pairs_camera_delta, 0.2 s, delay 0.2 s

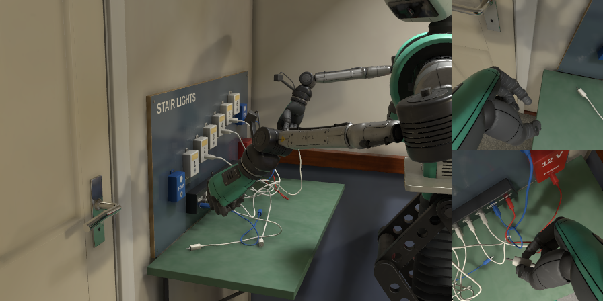R 191 -45 1824, -21 77 -60, -35 51 78, 1, tips 16 36 124, 16 59 125, 7 45 64, -10 42 57, -22 42 52. L 3 120 1190, 7 64 77, 97 -23 10, 14, tips 15 -26 125, 15 -67 125, 7 -43 74, -10 -40 66, -21 -39 59. Base. Camera 1389, 1 -97 -23

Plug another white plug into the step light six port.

R: position x=-52 y=-61 z=+0 rotation rx=-2.5 ry=+30.6 rz=+9.0 grip=-1 thumb thumb_x=+0 thumb_y=+7 thumb_z=-2 index index_x=+1 index_y=-7 index_z=-2 middle middle_x=+0 middle_y=+0 middle_z=+1 ring ring_x=+0 ring_y=+0 ring_z=+0 little little_x=+0 little_y=+0 little_z=+0 | L: position x=+0 y=+0 z=+0 grip=+1 thumb thumb_x=+0 thumb_y=+0 thumb_z=+0 index index_x=+0 index_y=+0 index_z=+0 middle middle_x=+0 middle_y=-1 middle_z=+0 ring ring_x=+0 ring_y=+0 ring_z=+0 little little_x=+0 little_y=+0 little_z=-1 | base forward=+0 left=+0 turn_left=+0.0
